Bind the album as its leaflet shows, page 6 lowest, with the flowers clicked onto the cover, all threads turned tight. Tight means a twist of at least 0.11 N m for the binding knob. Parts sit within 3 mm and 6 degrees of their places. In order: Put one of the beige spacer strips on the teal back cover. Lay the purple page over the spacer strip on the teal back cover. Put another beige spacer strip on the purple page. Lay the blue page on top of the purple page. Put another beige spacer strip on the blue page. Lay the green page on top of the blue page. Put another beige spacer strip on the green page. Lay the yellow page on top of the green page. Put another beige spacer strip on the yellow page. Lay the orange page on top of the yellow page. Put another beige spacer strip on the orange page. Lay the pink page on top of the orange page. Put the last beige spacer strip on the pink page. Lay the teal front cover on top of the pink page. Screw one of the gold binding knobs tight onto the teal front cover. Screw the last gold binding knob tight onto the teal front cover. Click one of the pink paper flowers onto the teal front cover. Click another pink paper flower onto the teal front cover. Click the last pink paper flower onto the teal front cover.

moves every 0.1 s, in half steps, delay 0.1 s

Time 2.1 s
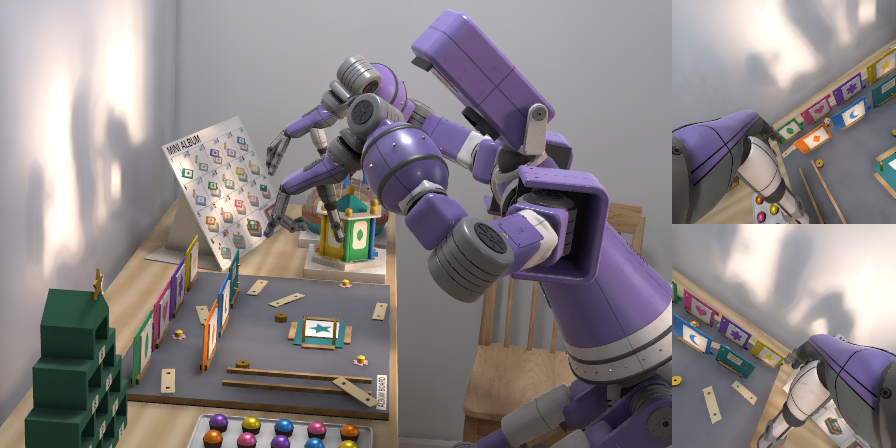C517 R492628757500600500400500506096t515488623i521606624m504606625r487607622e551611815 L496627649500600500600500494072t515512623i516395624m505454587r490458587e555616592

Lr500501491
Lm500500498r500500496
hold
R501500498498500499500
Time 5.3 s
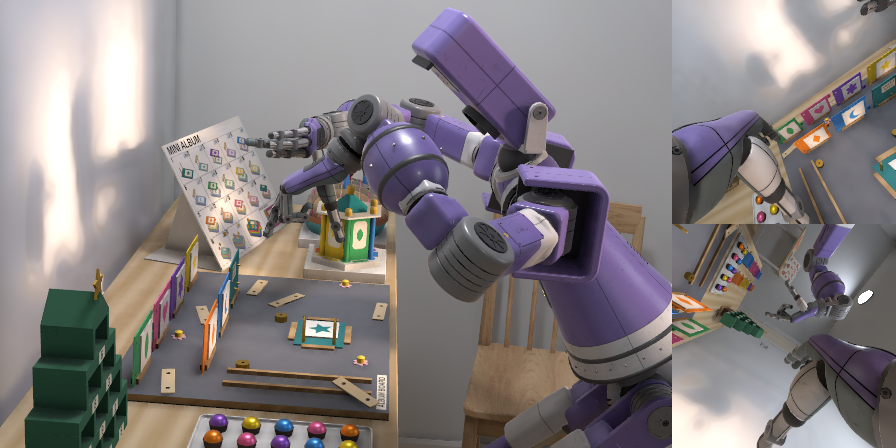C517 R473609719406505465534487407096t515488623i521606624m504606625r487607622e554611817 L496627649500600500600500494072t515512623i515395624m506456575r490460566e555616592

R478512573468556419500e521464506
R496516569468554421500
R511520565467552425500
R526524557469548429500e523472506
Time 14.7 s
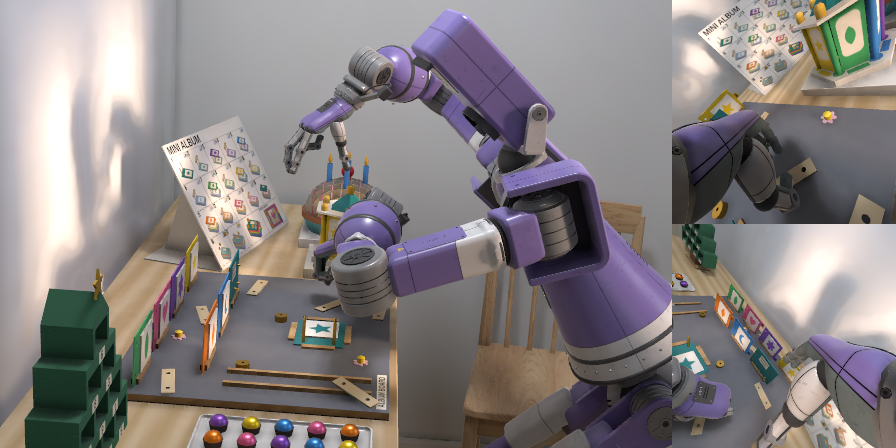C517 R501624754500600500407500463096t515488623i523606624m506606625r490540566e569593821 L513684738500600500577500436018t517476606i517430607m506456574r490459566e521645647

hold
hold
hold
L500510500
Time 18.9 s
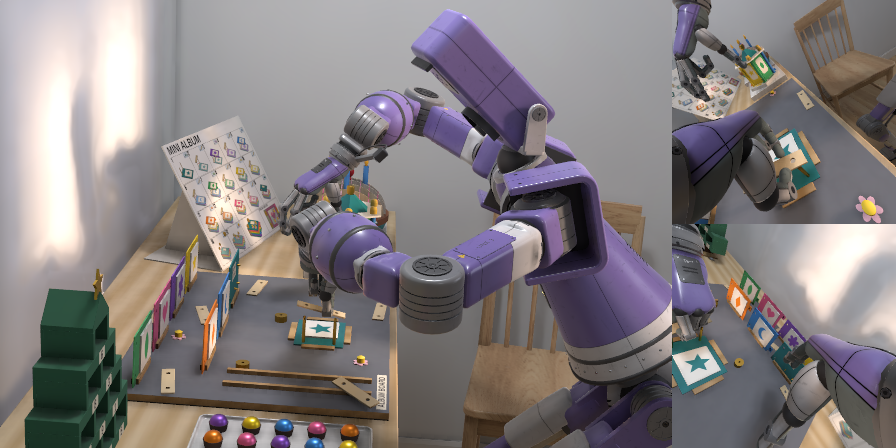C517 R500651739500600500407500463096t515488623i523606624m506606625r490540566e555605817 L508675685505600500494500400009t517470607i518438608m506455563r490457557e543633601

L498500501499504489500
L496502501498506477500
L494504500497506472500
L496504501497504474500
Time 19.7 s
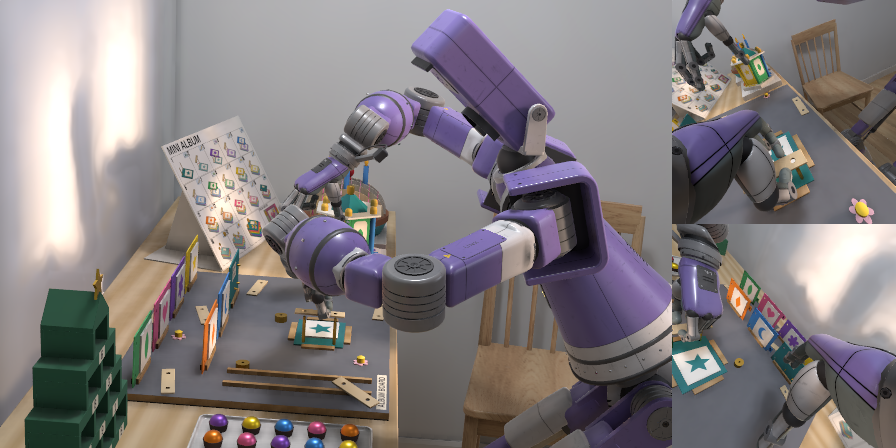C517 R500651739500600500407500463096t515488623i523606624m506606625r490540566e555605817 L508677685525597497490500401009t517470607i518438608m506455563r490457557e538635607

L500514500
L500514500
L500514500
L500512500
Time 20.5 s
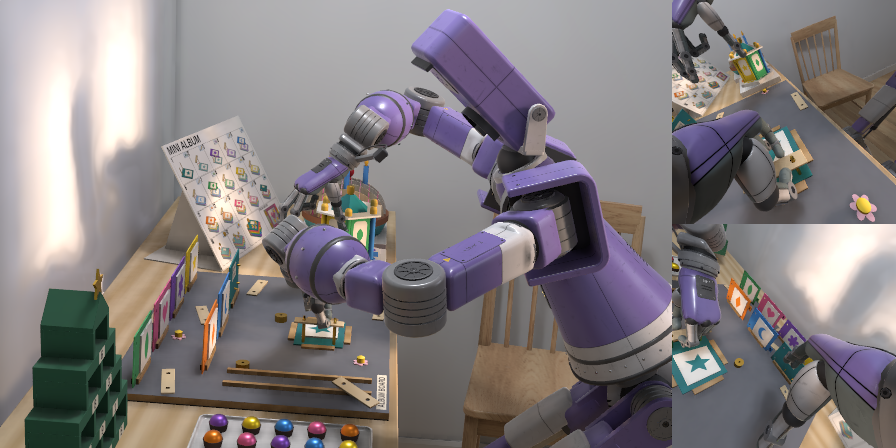C517 R500651739500600500407500463096t515488623i523606624m506606625r490540566e555605817 L508681685525597497490500401009t517470607i518438608m506455563r490457557e538637607

L501508498501500498500
L501514498501500496500
L500512500
hold
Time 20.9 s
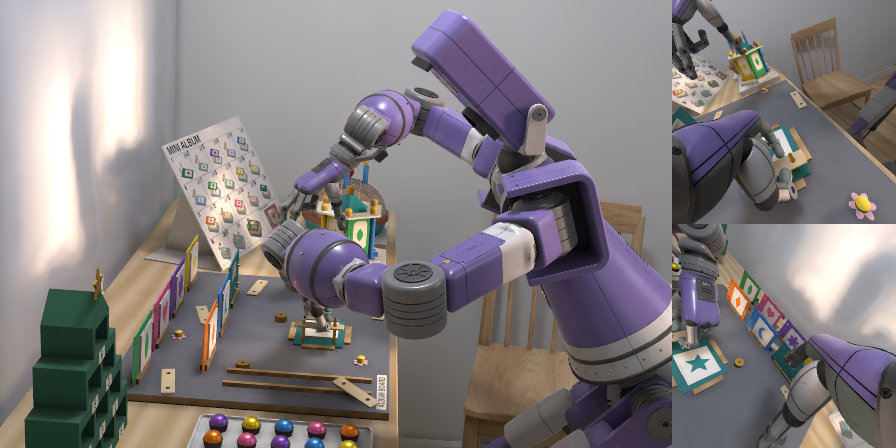C517 R500651739500600500407500463096t515488623i523606624m506606625r490540566e555605817 L508683685527596498490500401009t517470607i518438608m506455563r490457557e538638607

L500500500
hold
Lt500492497i502508496r500500499
Lt500497499i501503499
L500502500t500501500i500499500r500500501
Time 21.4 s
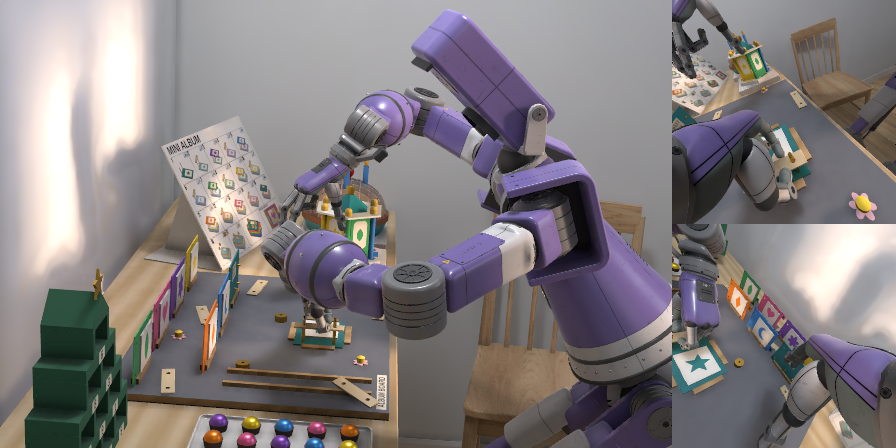C517 R500651739500600500407500463096t515488623i523606624m506606625r490540566e555605817 L508683685527596497490500401009t517470607i518438608m506455563r490457556e538638607

L500504500t500502500i499498500r500500501
L500502500t500503500i499497500
L500488500t500505500i499494500m500501504r500501503
L500470500t500503499m500502507r500501505
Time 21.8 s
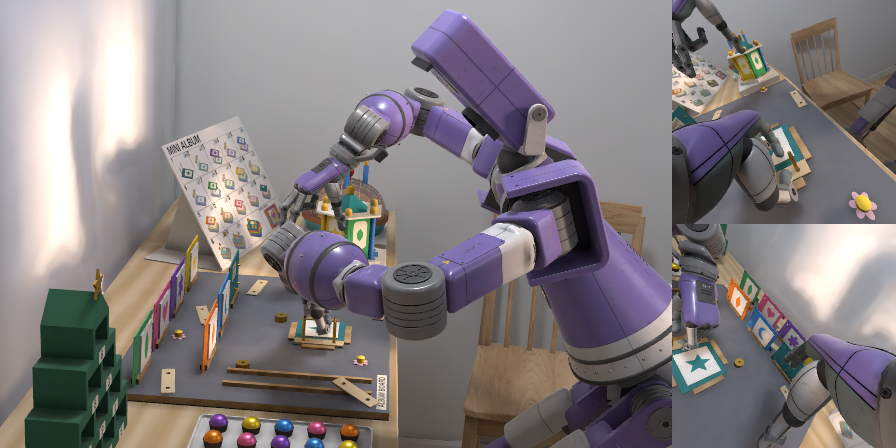C517 R500651739500600500407500463096t515488623i523606624m506606625r490540566e555605817 L508683685527596497490500401012t517473607i517435609m506455563r490457557e538638607

L496450501498498499500i500497499m500502508r500501505e494476500
L489434503498492499500m500500506r500501505e491468502
L462430510500474500500m500500504r500501504e488464505
L435438518498456499500r500501503
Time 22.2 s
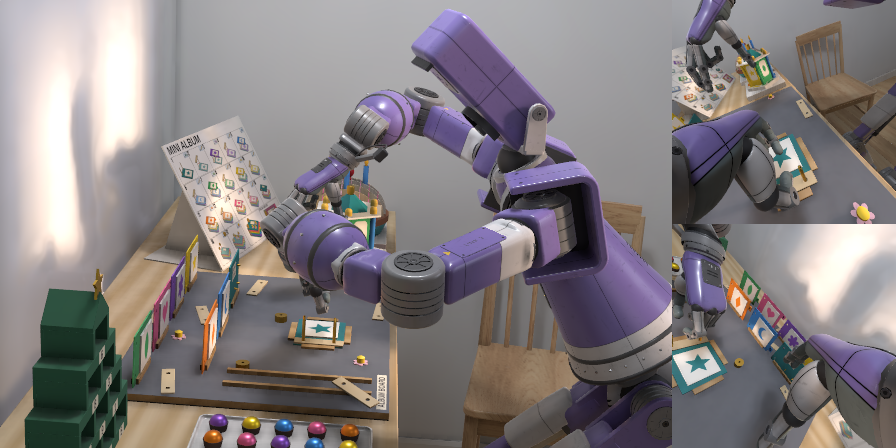C517 R500651739500600500407500463096t515488623i523606624m506606625r490540566e555605817 L506672685527596498495499400016t517475606i517432608m506457572r490459564e537634607

L417460523498444501500
L408480525497438503500m500500501
L406492526497434503500
L406496526497436503500
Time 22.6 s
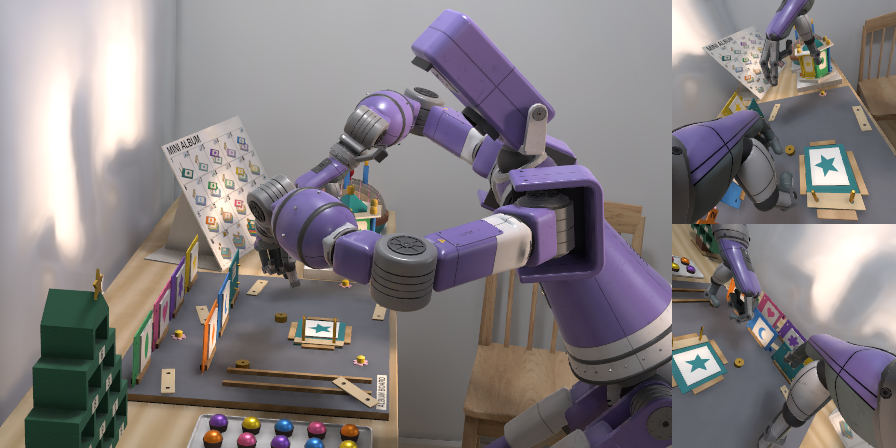C517 R500651739500600500407500463096t515488623i523606624m506606625r490540566e555605817 L488664691525597507536497407016t517475606i517431608m506457574r490460566e533628611

L404496526497434503500e477480531
L406498526497434503500e473476538
L408496527497436503500e471474544
L408496527497436503500
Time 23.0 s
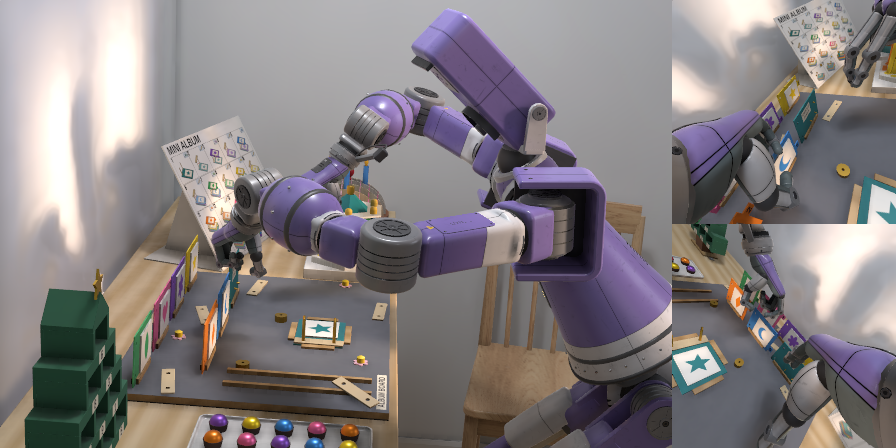C517 R500652739500600500407500463096t515488623i523606624m506606625r490540566e555605817 L467663697519597516576496435016t517475606i517431608m506457574r490460566e528624618

L406496526497436503500
L412498526495438505500
L419498524495444505500
L425498523497448503500
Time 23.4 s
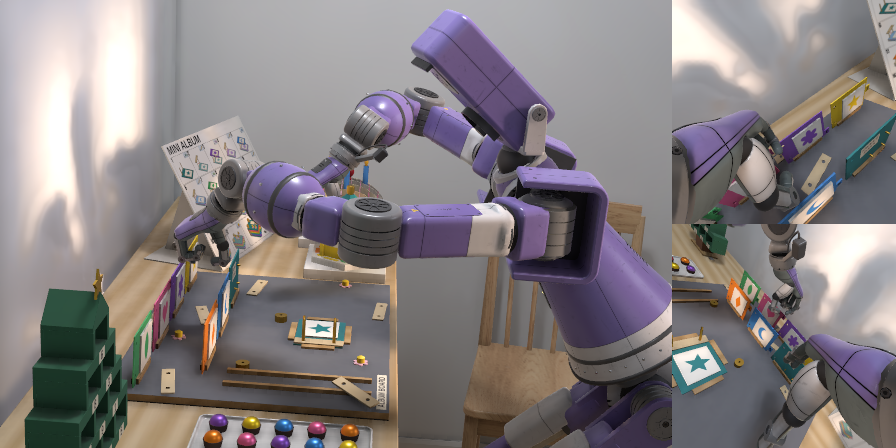C517 R500651739500600500407500463096t515488623i523606624m506606625r490540566e555605817 L448662702509598519597496475016t517475606i517431608m506457574r490460566e521620631

L437502520497456503500
L448510515497464503500
L468522510498476501500
L486532505498490501500e499506520
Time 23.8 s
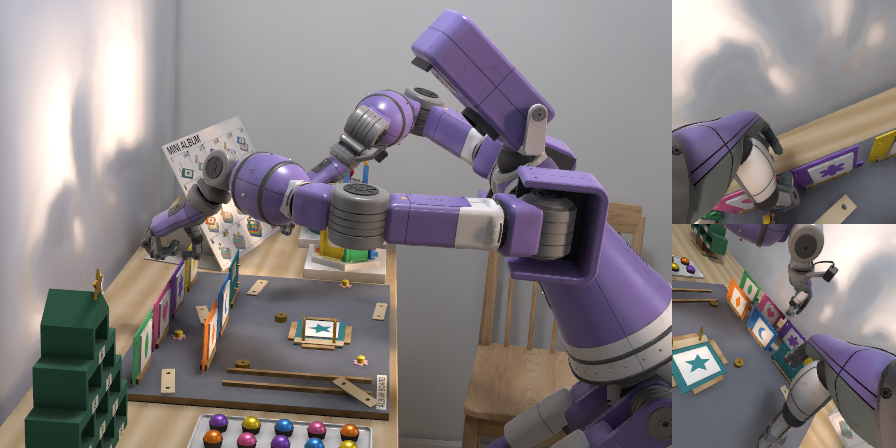C517 R500651739500600500407500463096t515488623i523606624m506606625r490540566e555605817 L435662706502598520600497505016t517475606i517431608m506457574r490460566e517619648

L496524501
hold
L500502500500500500500
hold
L500502500t500497500i500503500
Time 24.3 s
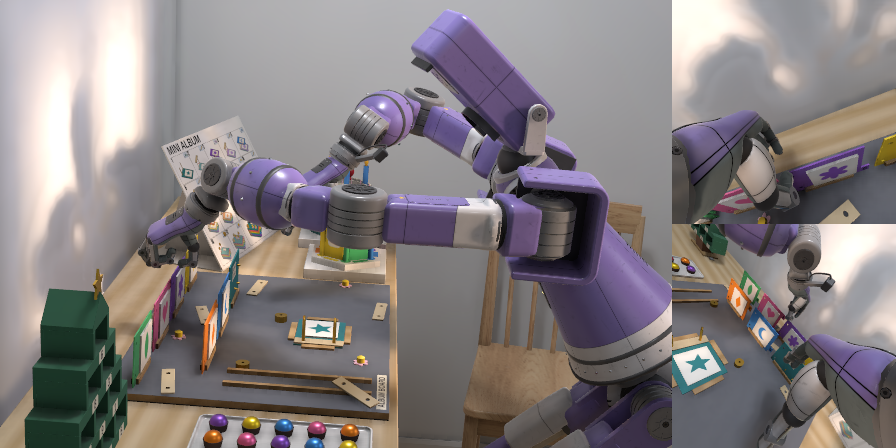C517 R500651739500600500407500463096t515488623i523606624m506606625r490540566e555605817 L434666706501598519600497508016t517475606i517431608m506457574r490460566e517619651

L502512501t500495500i500505500
L502524499
L501528498t500497500i500503500
L501526498i500502500
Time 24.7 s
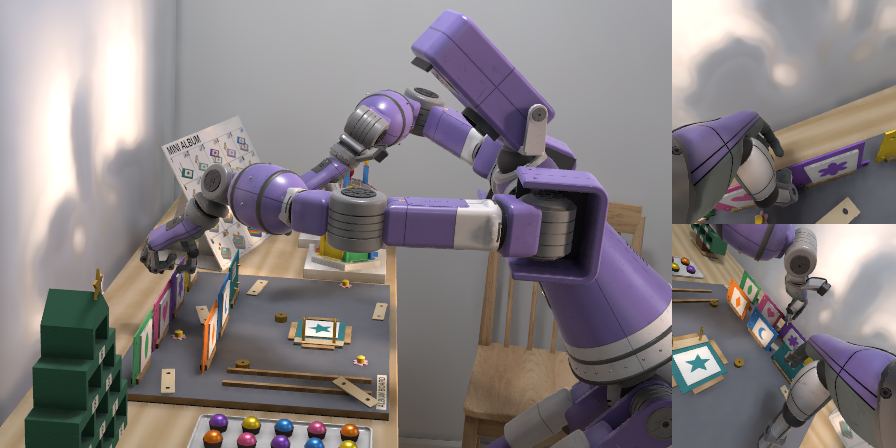C517 R500651739500600500407500463096t515488623i523606624m506606625r490540566e555605817 L434670706501598519600497508009t517471606i518436608m506457574r490460566e517621651

L500520500t500501500i500501500
L500516500t500500499i500503499m500500499
Lt500499500i500501500m500499500
Lt500498499i500502499
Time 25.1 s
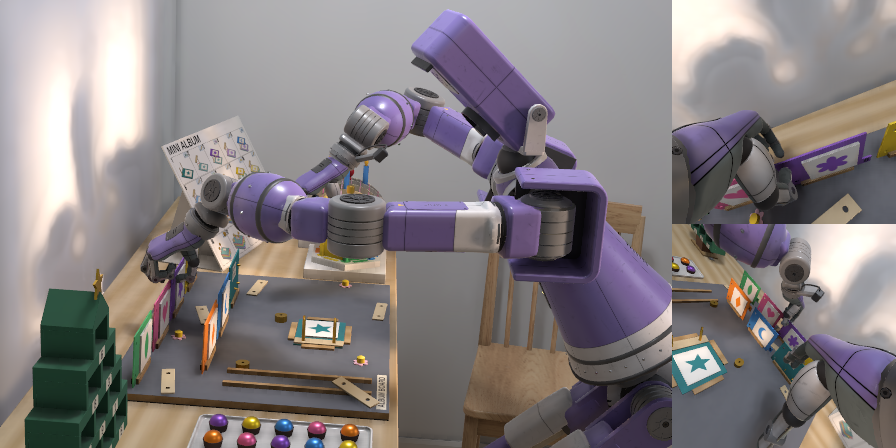C517 R500651739500600500407500463096t515488623i523606624m506606625r490540566e555605817 L434674706501598519600497507007t517470606i518438607m506457574r490460566e517623651

Lt500499500i500499500m500500501
L500500500
Lt500498501i500502501
Lt500496501i500504501
Lt500496500i500505500
Lt500497500i501505500
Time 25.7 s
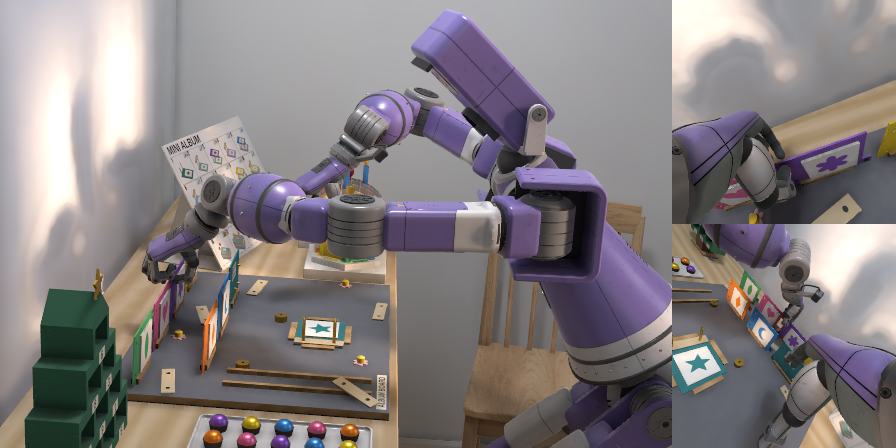C517 R500651739500600500407500463096t515488623i523606624m506606625r490540566e555605817 L434674706501598519600497507002t517466607i518440608m506457574r490460566e517623651

Lt500498500i501505500
Lt500498500i501505500
Lt500498500i500505500
Lt500502500i500502500
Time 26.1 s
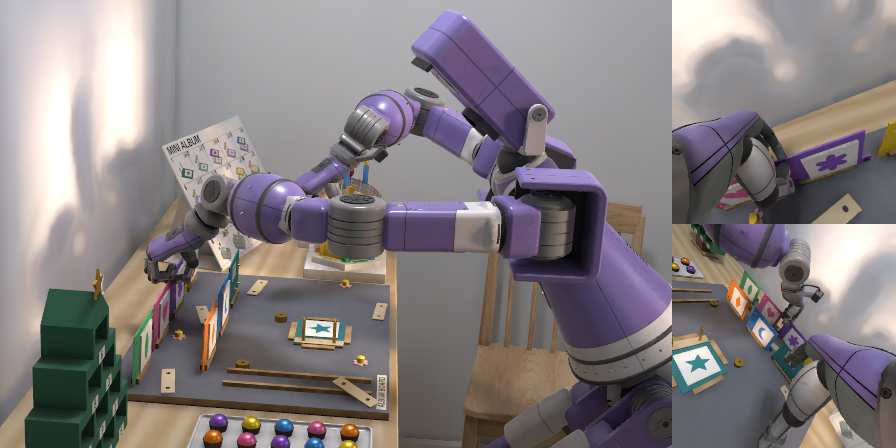C517 R500651739500600500407500463096t515488623i523606624m506606625r490540566e555605817 L434674706501598519600497508000t517463607i519446608m506457574r490460566e517623651

L500498500t501498497i501504497m500500499
L500488500t501493495i502507494m500500497r500500497
L500472500t501489494i502510493
L500450500t501489495i501509495m500500497r500500497
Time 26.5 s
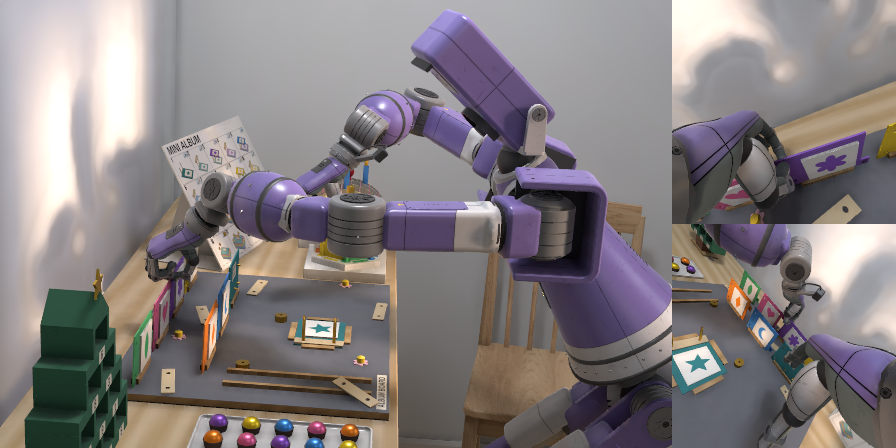C517 R500651739500600500407500463096t515488623i523606624m506606625r490540566e555605817 L434672706501598519600497508000t518462605i521449606m506457572r490460564e517623650

L501430498i501510495m500500497r500500497
L507410496502498494500t502489495i502510494m500500497
R499498496 L517400490506496487500t502488494i502511493m500500497r500500497e504444501
R490488475502498509500 L539422478514490471500t502487493i502512492m500500497r500499497
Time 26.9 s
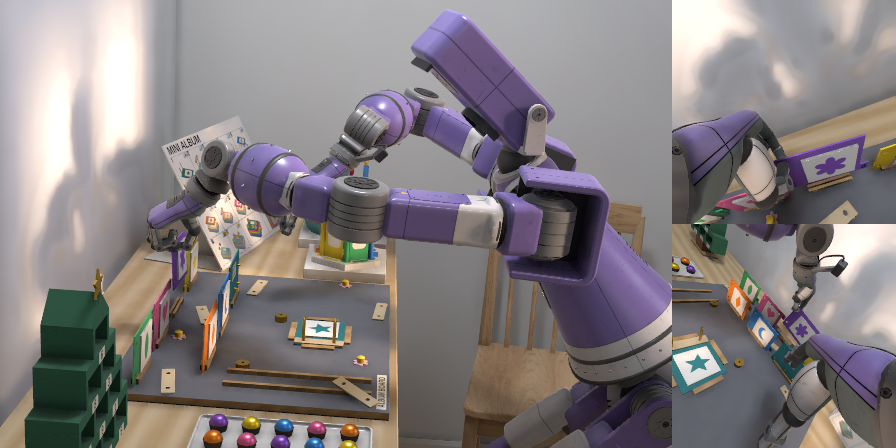C517 R500651739500600500407500463096t515488623i523606624m506606625r490540566e555605817 L435655705504598520599495509000t517462606i519450607m507457569r490460561e517616651

R478476451503494519500 L562454463521486452500t503486492m500500497
R469464425505490528500e455472452 L575486454526484441500t503485491i503514490m500500497r500499498
R462456413505488535500 L577504455526484441500t503484490i503515489m500500497r500499498
R461454408505488536500 L580514456527482439500t503482489i503516488m500499498
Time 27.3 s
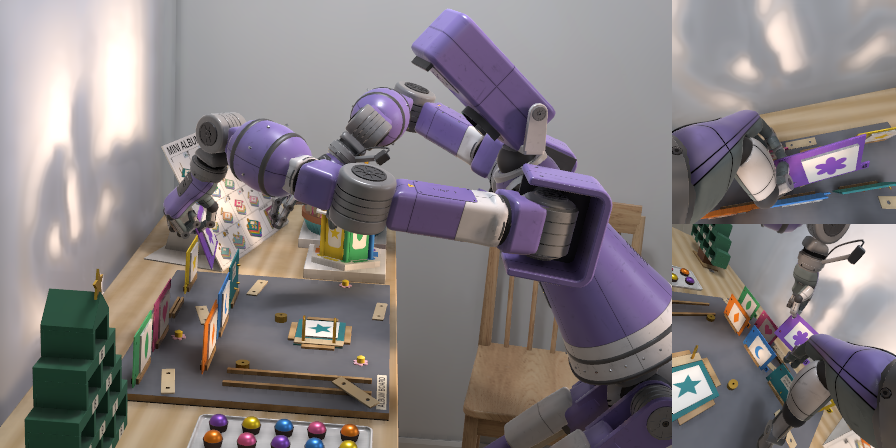C517 R494645727484599502410486458096t515488623i523606624m506606625r490540566e549601810 L450646699533587537590460515000t517461606i520449607m507457565r490458557e518610645

R465458414506488533500 L578516457525482440500r500499499
R469464425505490528500e464478441 L573516460523484446500m500499499
R473468439503490526500 L568516465522486450500m500499499
R480476451501492519500 L560514469520488456500e517526453
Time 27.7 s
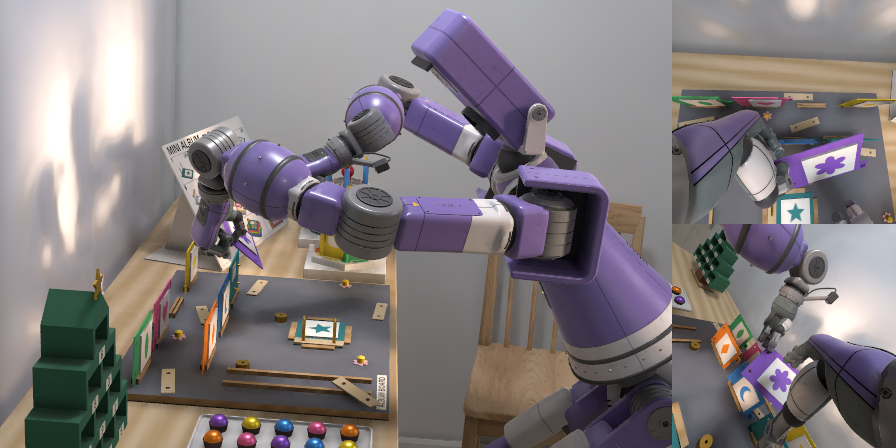C517 R486636709462592504419468450096t515488623i523606624m506606625r490540566e539596796 L467648690557560557564425514000t517461606i519449608m507455563r490457556e521617634

R485482463500494515500 L551512472517490461500e517522459
R491490481 L541512478513492468500e515524469
R495496495501500504500 L533510484511494476500
L519506491506496487500
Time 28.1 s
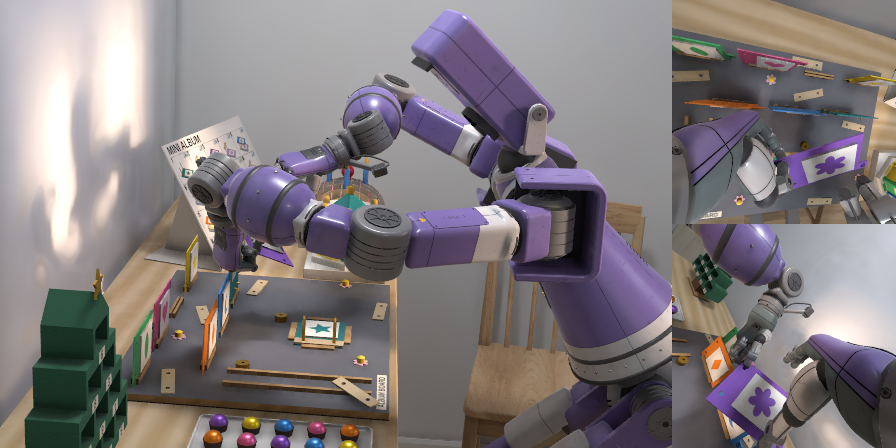C517 R483633702454589503424462447096t515488623i523606624m506606625r490540566e535595790 L477649686565536567542410508000t517461606i519449608m507455563r490457556e524622625

hold
hold
hold
hold
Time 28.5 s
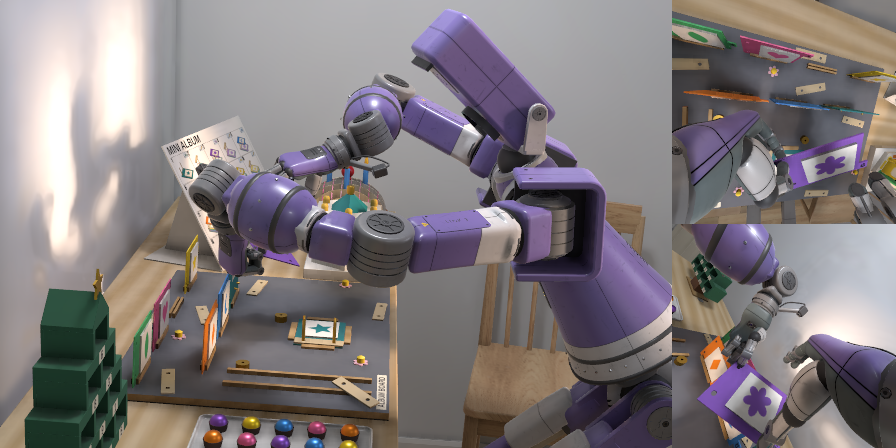C517 R483633703453588503424462447096t515488623i523606624m506606625r490540566e535595789 L479650685565533568539408507000t517461606i519449608m507455563r490457556e525624623

R502524486496506499500
R500548471493510496500
R496558470493510496500
R492556477495510496500e478528467
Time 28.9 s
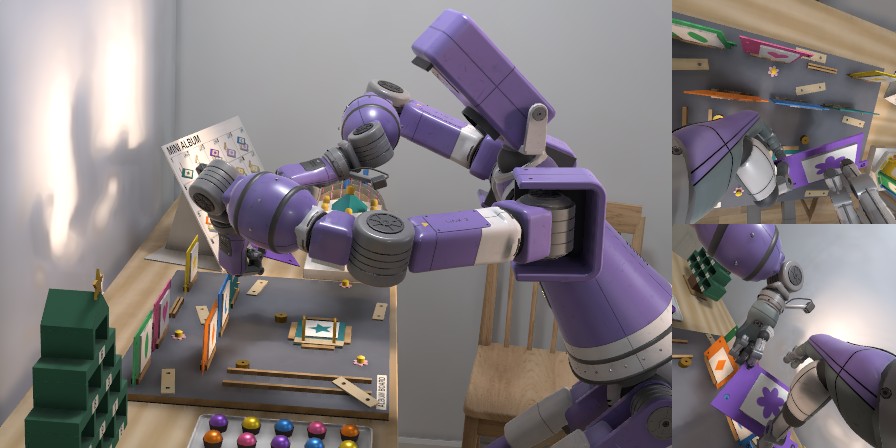C517 R483640699455589502421461452096t515488623i523606624m506606625r490540566e533598786 L479650685565533568539408507000t517461606i519449608m507455563r490457556e525624623

R489544489
R488532497
R492520500
hold
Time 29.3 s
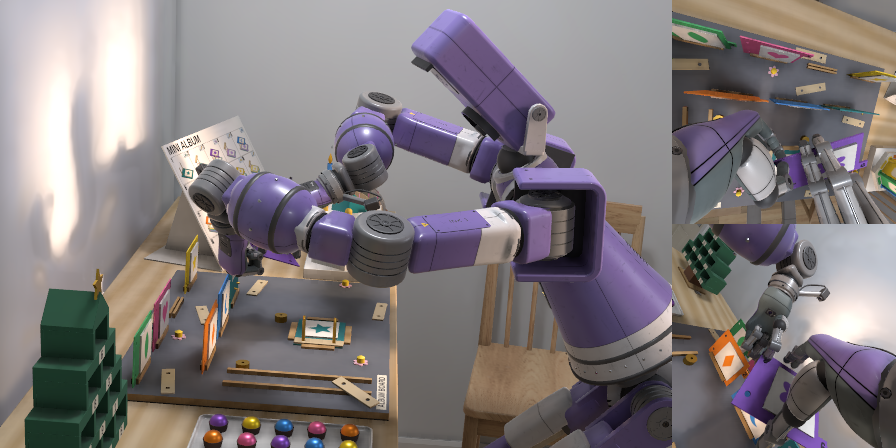C517 R481649696456590502419461456096t515488623i523606624m506606625r490540566e529603782 L479650685565533568539408507000t517461606i519449608m507455563r490457556e525624623

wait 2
Rt500505501i500492501m500495500
hold
Rt500504501i501493501m500495500
Rt500507500m500495500
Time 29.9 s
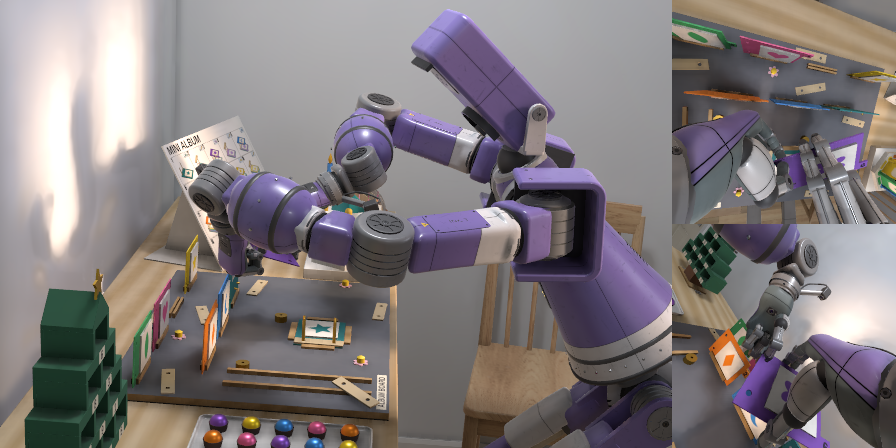C517 R480649696456590502419461455094t515492624i523599625m506603625r490540566e529604782 L479650685565533568539408507000t517461606i519449608m507455563r490457556e525624623

Ri501500500m500495500
Rt500501500m500495500
Rm500499500
Rt500507501i499497500m500498500
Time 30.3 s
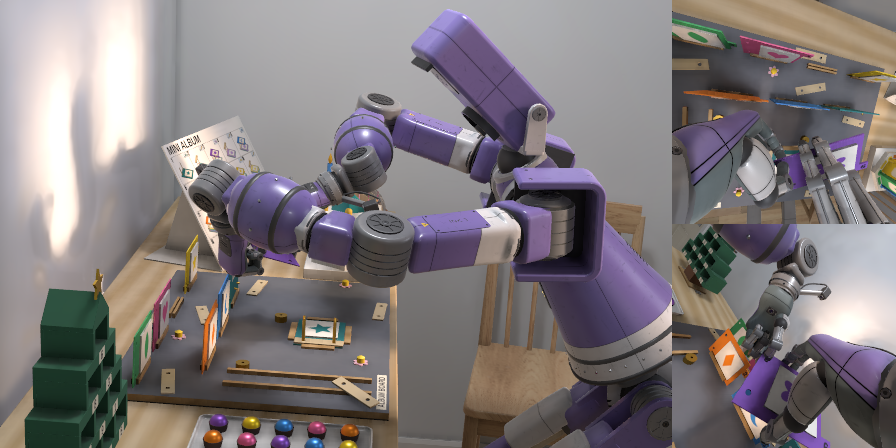C517 R480649696456590502419461455088t515496624i524599625m506598625r490540566e529604782 L479650685565533568539408507000t517461606i519449608m507455563r490457556e525624623

Rt500513501i499495501m500497500r500500497
Rt500514501i499495501m500495500
Ri500494501m500494500r500500497
Ri500493501r500500497
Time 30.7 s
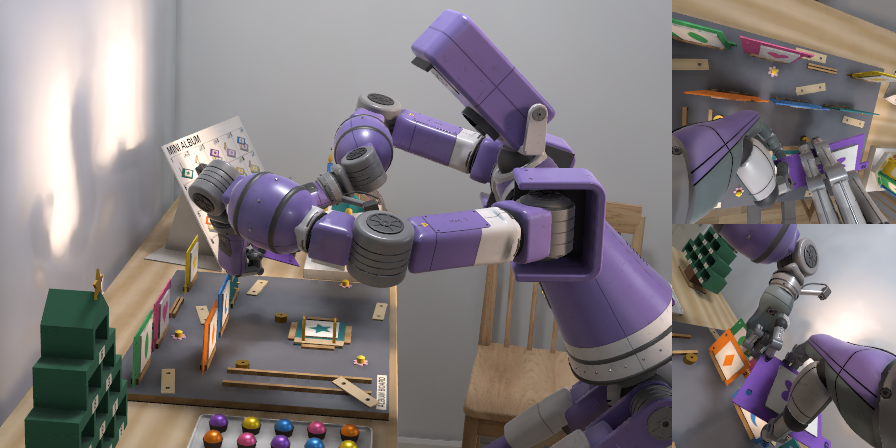C517 R480649696456590502419461455085t515498624i524598625m506598625r490540564e529604782 L479650685565533568539408507000t517461606i519449608m507455563r490457556e525624623

hold
Rr500500497 L500500500
hold
Rr500501497 Lt502491495i502509495
Lt500500499i500501500
Lt500501500i500499500
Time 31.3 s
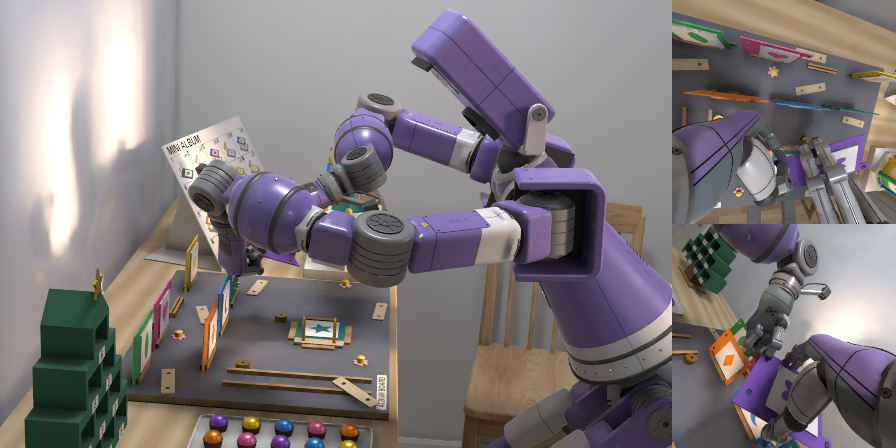C517 R480649696456590502419461455085t515498624i524598625m506597625r490541558e529604782 L479650685565533568539408507000t517461606i519449608m507455562r490457556e525624623

Rr500501498 Lt500502500i500498500
Lt500502500i500498500
Lt500503500i500498500
Rr500502499 Lt500507500i499490500m500501504r500501504
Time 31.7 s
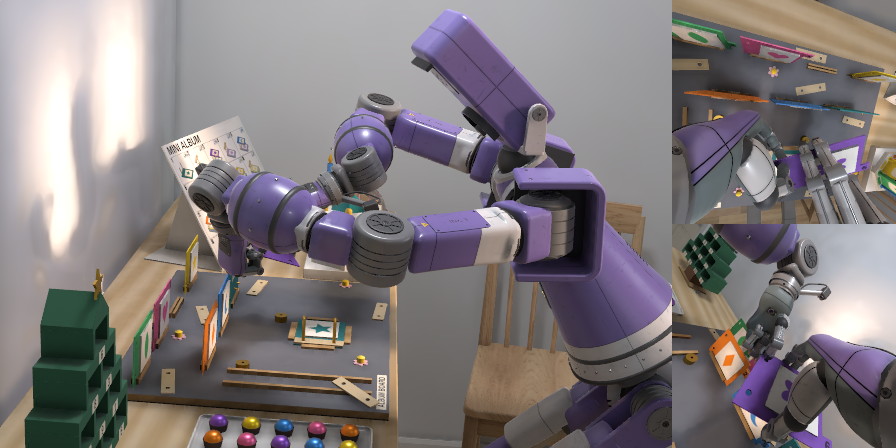C517 R480649696456590502419461455084t515498624i524598625m506597625r490542556e529604782 L479650685565533568539408507000t517464606i519447608m507455562r490457556e525624623

Lt501505500m500502507r500501505
Lt500502500m500501508r500501505
Li499498500m500500506r500501505
L496498491m500500505r500501505
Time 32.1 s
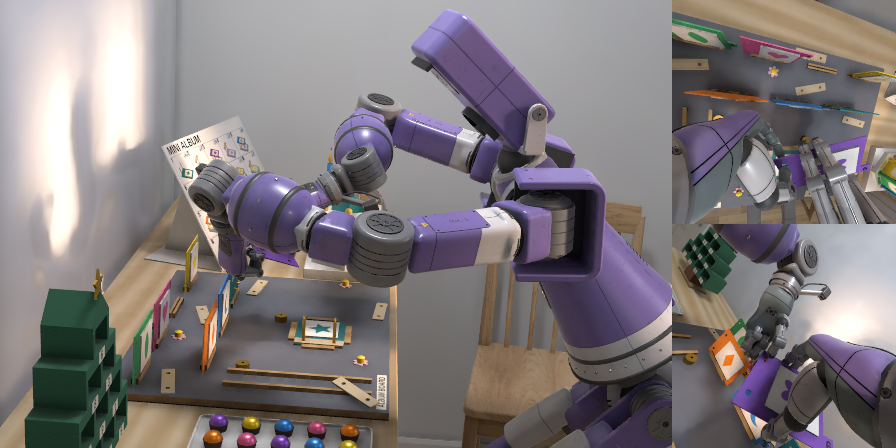C517 R480649696456590502419461455084t515498624i524598625m506597625r490544555e529604782 L479650685565533568539408507006t517469606i518437608m507457570r490459561e525624623

L486492475
L478486459500506506500
L477484446500518516500
R506502500501504498500 L485488448500528529500
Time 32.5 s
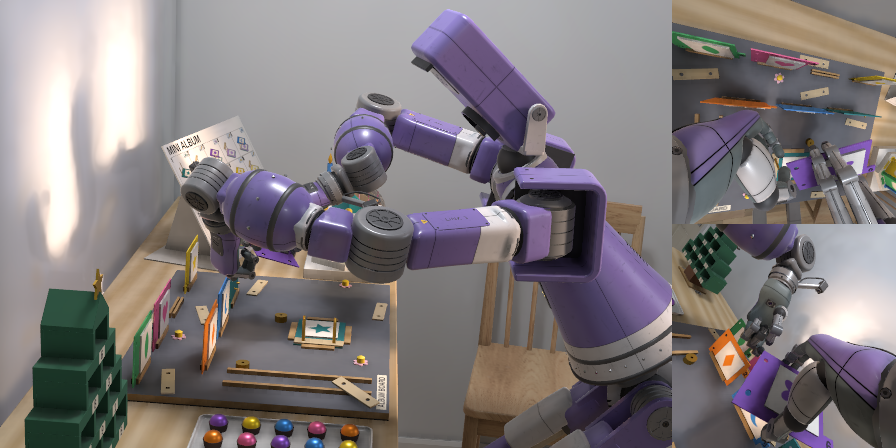C517 R480649696456590502419461455084t515498624i524598625m506597625r490544555e529604782 L476648678567535566542409506006t517468606i518437608m507457574r490459566e525622624

R517508498500512494500 L496494462500538539500
R528516495499520487500 L506496471499546543500
R539524494501526482500 L509496475499548548500
R552530493502532476500e488492447 L511498476499548548500
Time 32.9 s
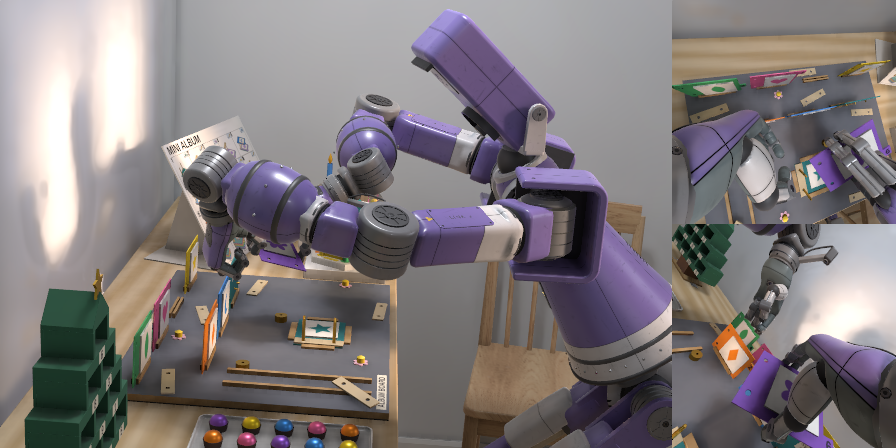C517 R485651696462592506413467465084t515498624i524598625m506597625r490544555e528604779 L475647669570556545566425490006t517468606i518437608m507457574r490459566e526620621

R560534492503538474500 L513498476499548548500
R560536493503540474500 L513498476499548548500e531500456
R555536494503538474500 L513500475500546546500e533502455
R545538494502532478500 L513500475500546546500e537506454
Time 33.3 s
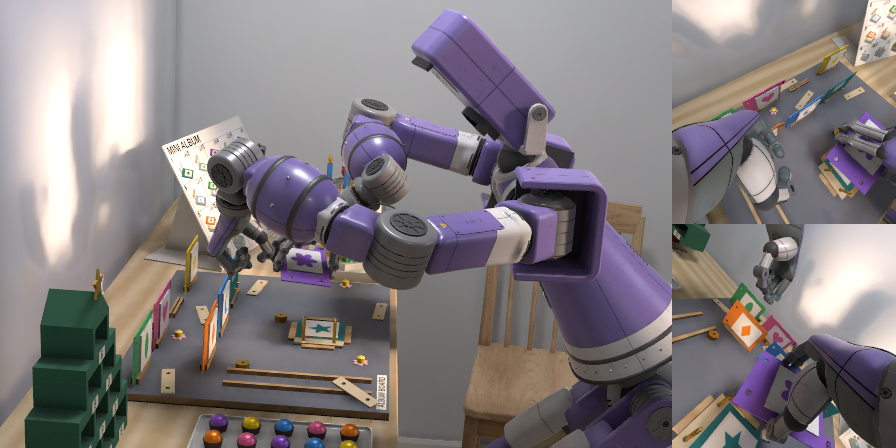C517 R498659695484598515402485490084t515498624i524598625m506597625r490544555e525604767 L477648663557579521580452463006t517468606i518437608m507457574r490459566e532620613

R533544494502522484500 L515500475499548548500
R519546499501514490500 L515500475500546546500
R508540500 L515500475501544544500
R502528501 L513502475502542540500
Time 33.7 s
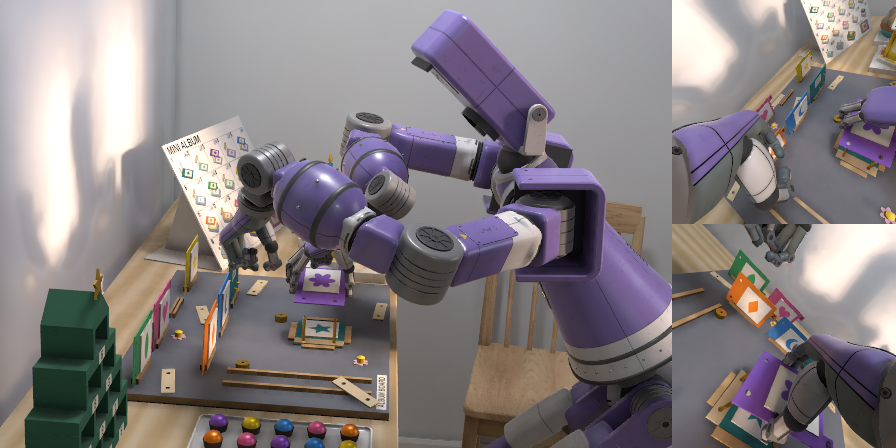C517 R505668695497598517400496505084t515498624i524598625m506597625r490544555e523610760 L479648657531595505574480436006t517468606i518437608m507457574r490459566e540622603

R500512500 L512502478501538535500
L511502482500532531500
Rt502511501 L511502484499526527500
L507500489500518516500
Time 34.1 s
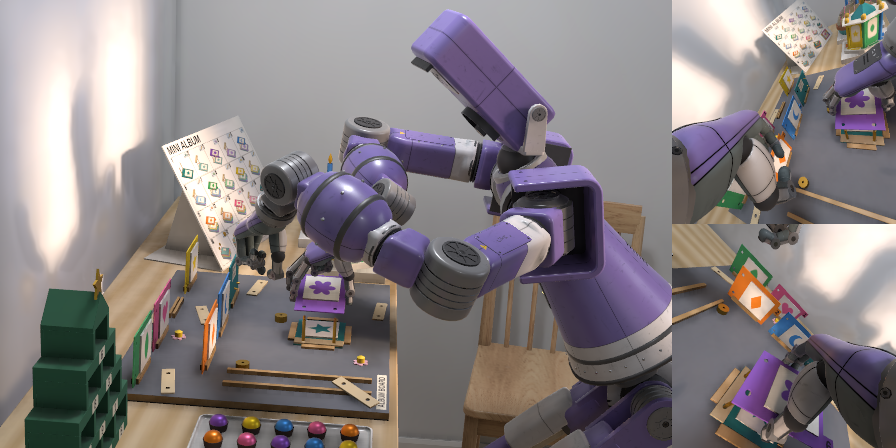C517 R505671695497598517400496505084t515498624i524598625m506597625r490544555e523612759 L481649652505600500557497418006t517468606i518437608m507457574r490459566e549625596

L502500494
hold
hold
Rt499511501
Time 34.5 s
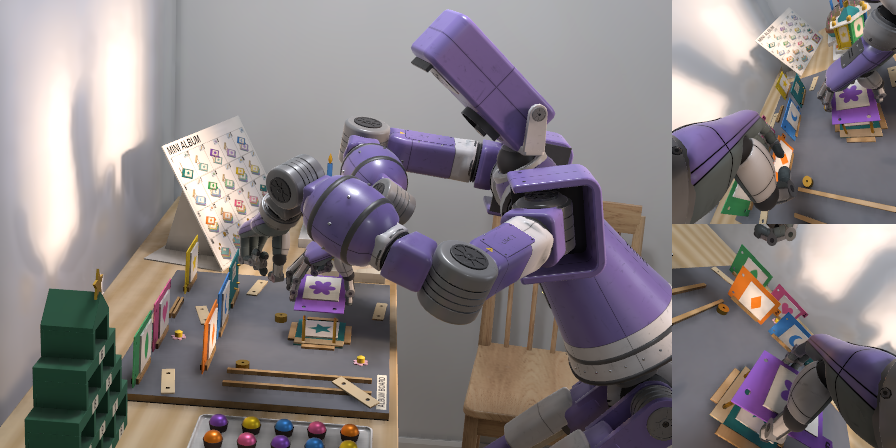C517 R505671695497598517400496505084t516498624i524598625m506597625r490544555e523612759 L481649651500600500552500415006t517468606i518437608m507457574r490459566e551625594

R500508500496500499500
R501522502490498499500
R503526503489496501500
R503520503
R500514500
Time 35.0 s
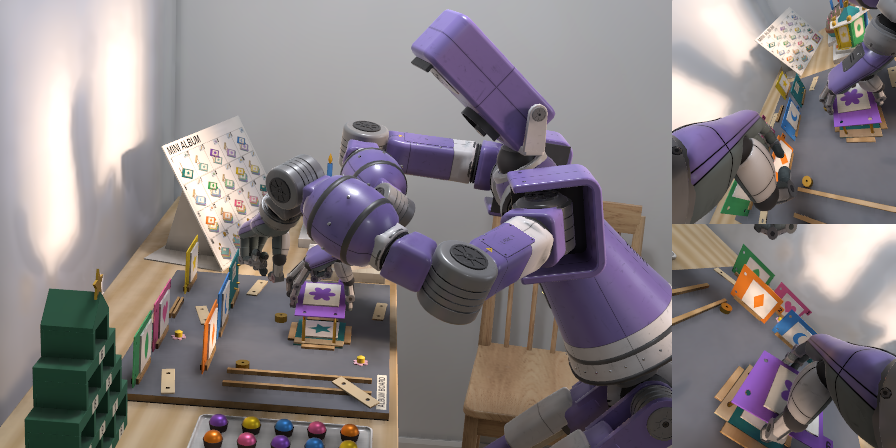C517 R505674695497599512400496504084t515498624i524598625m506597625r490544555e523615762 L481649651500600500552500415006t517468606i518437608m507457574r490459566e551625594

R499512498
R501510498e500500494
R500506500e501496498
R500504500
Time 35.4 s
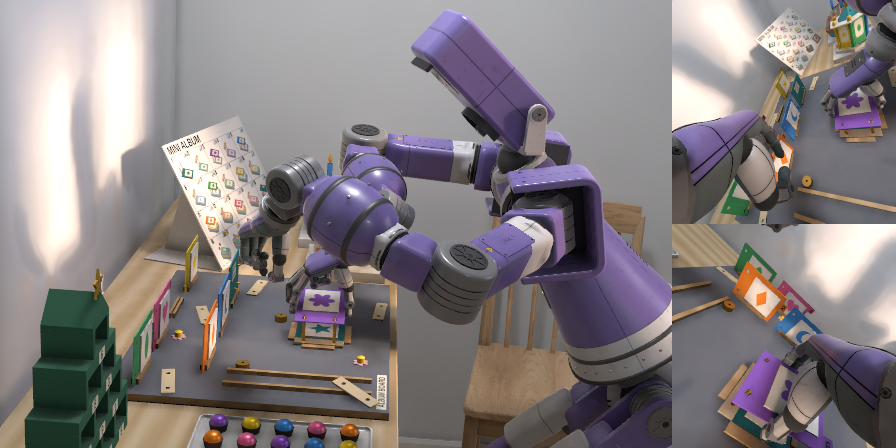C517 R505677695496599512400496504084t515498624i524598625m506597625r490544555e523616762 L481649651500600500552500415006t517468606i518437608m507457574r490459566e551625594

R499504502
R501506504496500499500
R501504504492500500500
R501506502487500501500
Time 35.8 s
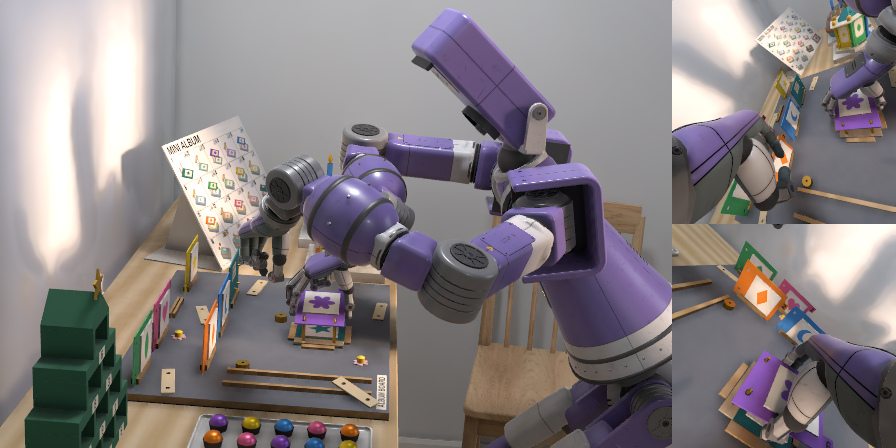C517 R505678695497599511400496504084t515498624i524598625m506597625r490544555e523617763 L481649651500600500552500415006t517468606i518437608m507457574r490459566e551625594

R499510502483500502500
R499510502485500500500
hold
hold
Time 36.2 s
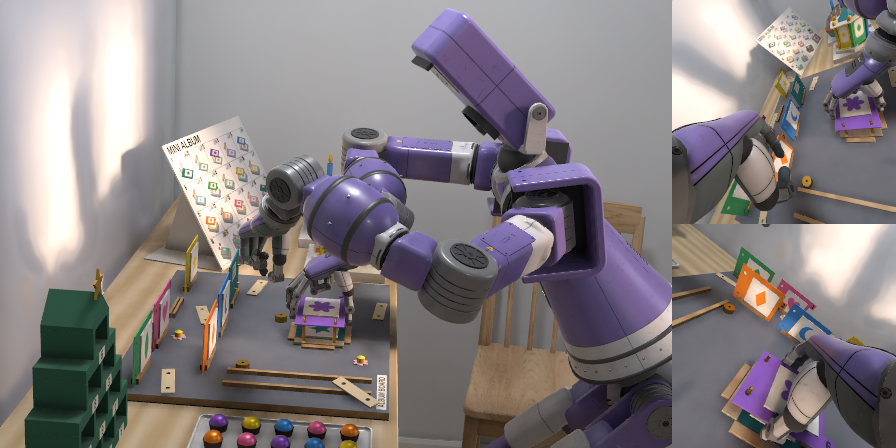C517 R506680695496600500400496504084t515498624i524598625m506597625r490544555e523620768 L481649651500600500552500415006t517468606i518437608m507457574r490459566e551625594

hold
hold
R500510500498502501500
R500522500493502502500
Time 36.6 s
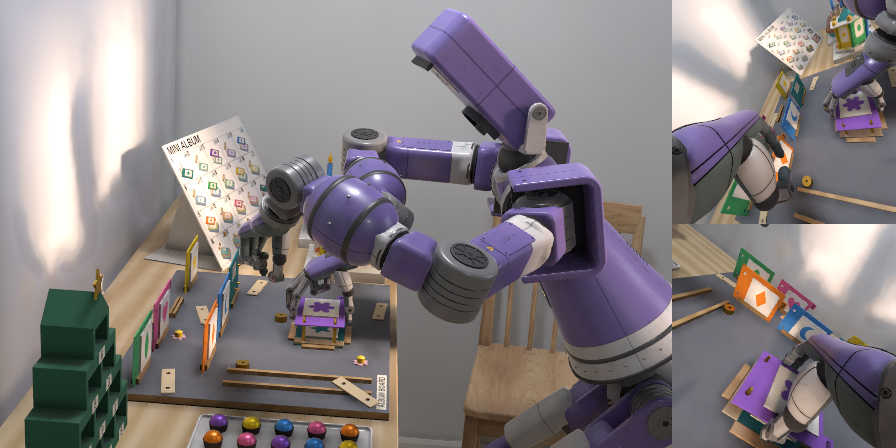C517 R505680695496600500400496504084t515498624i524598625m506597625r490544555e523620768 L481649651500600500552500415006t517468606i518437608m507457574r490459566e551625594

R502528501493500502500
R501524502494500500500
R500514500
R500504500
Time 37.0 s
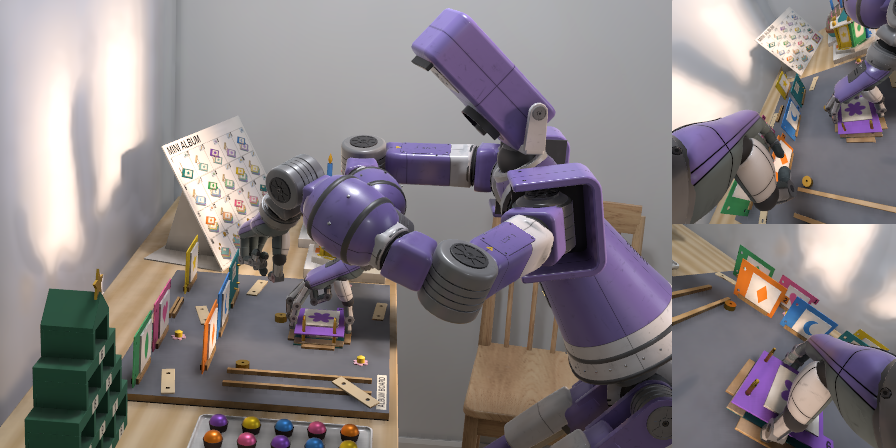C517 R506685695495600495400496505084t515498624i524598625m506597625r490544555e524624770 L481649651500600500552500415006t517468606i518437608m507457574r490459566e551625594

hold
hold
R500500500t500508501i500495501m499496500 L517510492500514500500t500503500i500498499
R500502500t500503500i500498500m500499500 L533524484500530500500t500508501i499493500
Rt500499500i500501500m500501500e499494498 L548536476500544500500i499493500
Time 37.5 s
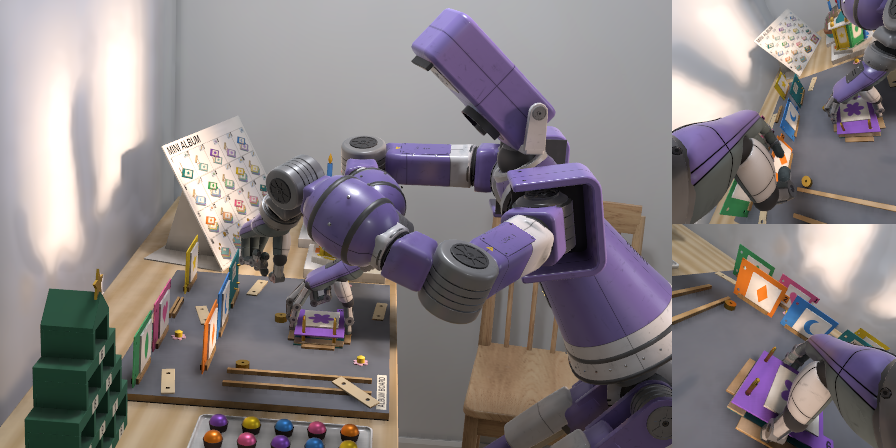C517 R506686695495600495400496505085t515498624i524598625m506597625r490544555e524625770 L483650650500600500549500413007t517469606i518437608m507457574r490459566e552625593

Rt500499500m500501500 L556542470500552500500t500505500
R500488500t500499500i500502500m500502500 L563546465500560500500
R499470502t500498500i500502500m500502500 L568548465500564500500e529502485
R497450510500498500500t500494500i500505500m500505500r500499502 L570550465501564498500
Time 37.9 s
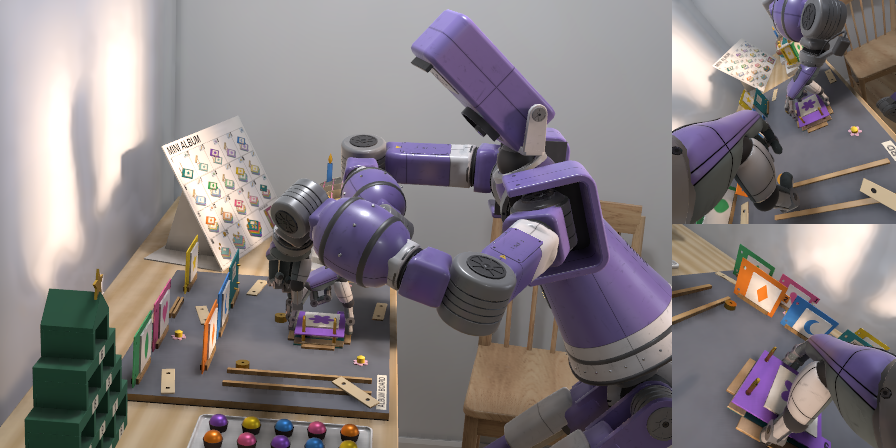C517 R506685695495600495400495505089t515495624i524600625m506599625r490544555e524623770 L494658644499600500514500401018t517476606i517430608m507457574r490459566e559628590

R496436524502494501500t500492499i500505499m500507500r500498506 L568550465501562498500
R493436556502484499500r500497506e523456575 L567550466501564498500
R489440586503476497500r500498507e542454611 L565548466500562500500
R487440602503472497500r500499505e560462628 L560544469498558499500
